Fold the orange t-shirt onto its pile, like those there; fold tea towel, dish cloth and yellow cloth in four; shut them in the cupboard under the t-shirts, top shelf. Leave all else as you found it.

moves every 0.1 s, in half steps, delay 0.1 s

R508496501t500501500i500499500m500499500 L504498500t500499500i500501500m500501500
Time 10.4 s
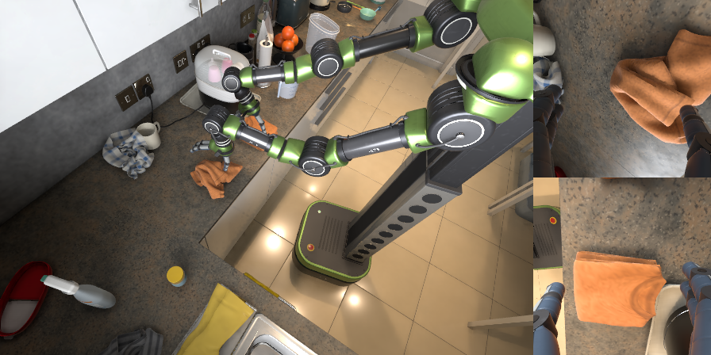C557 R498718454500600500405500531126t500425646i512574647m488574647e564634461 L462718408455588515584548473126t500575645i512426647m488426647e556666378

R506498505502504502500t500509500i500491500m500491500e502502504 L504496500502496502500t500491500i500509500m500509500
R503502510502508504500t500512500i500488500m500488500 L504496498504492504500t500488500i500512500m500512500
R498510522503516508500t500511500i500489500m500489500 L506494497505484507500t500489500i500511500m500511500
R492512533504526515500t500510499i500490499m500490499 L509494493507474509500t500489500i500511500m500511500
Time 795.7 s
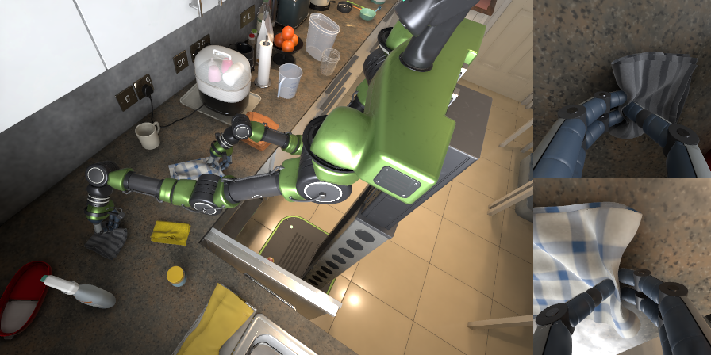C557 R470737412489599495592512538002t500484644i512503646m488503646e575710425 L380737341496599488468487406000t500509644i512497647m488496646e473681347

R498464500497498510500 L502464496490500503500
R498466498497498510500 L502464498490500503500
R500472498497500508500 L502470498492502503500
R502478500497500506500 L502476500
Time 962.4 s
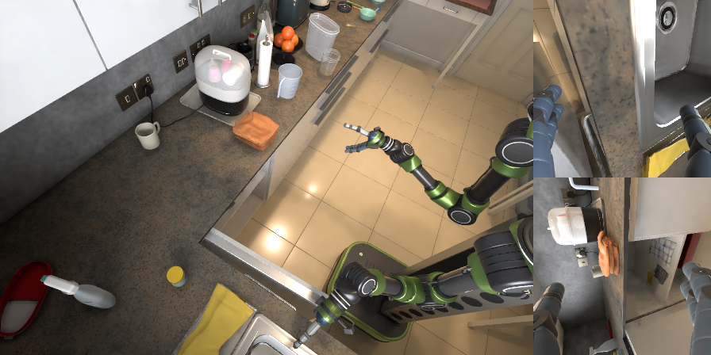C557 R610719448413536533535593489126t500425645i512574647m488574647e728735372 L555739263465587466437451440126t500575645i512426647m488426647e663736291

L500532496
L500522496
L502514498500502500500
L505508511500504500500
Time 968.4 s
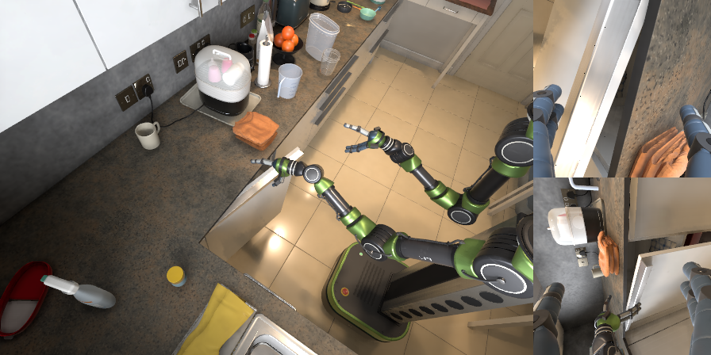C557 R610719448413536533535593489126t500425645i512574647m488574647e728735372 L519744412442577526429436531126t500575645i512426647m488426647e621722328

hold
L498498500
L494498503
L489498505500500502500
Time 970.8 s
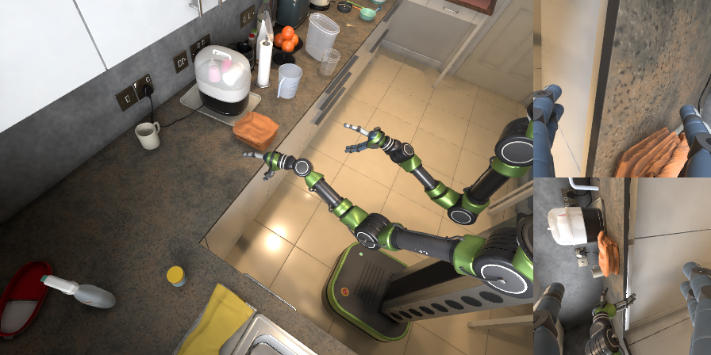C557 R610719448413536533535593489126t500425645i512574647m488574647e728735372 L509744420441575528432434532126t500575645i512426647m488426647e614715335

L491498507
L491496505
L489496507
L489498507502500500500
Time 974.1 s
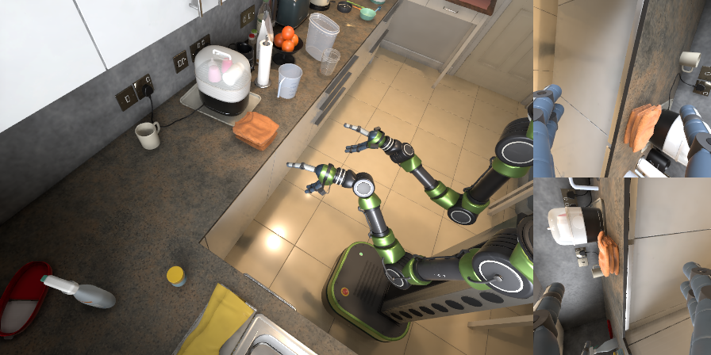C557 R610720448413536533535593489126t500425645i512574647m488574647e728735372 L551715389431567528438426525126t500575645i512426647m488426647e643734308

hold
hold
hold
hold
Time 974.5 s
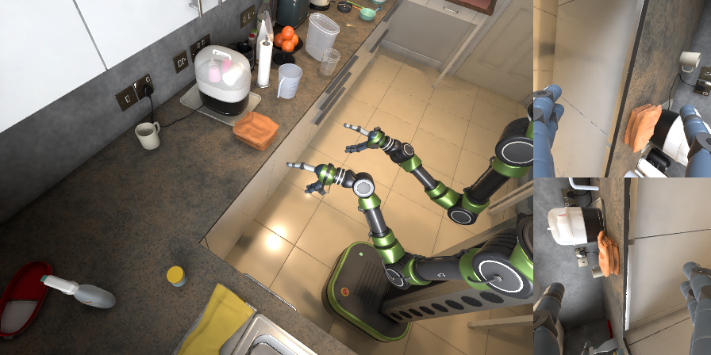C557 R610719448413536533535593489126t500425645i512574647m488574647e728735372 L551715389431567528438426525126t500575645i512426647m488426647e643734308

hold
hold
hold
hold
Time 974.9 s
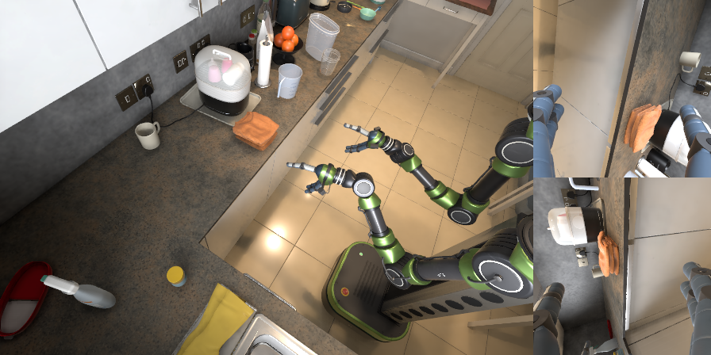C557 R610719448413536533535593489126t500425645i512574647m488574647e728735372 L551715389431567528438426525126t500575645i512426647m488426647e643734308

done
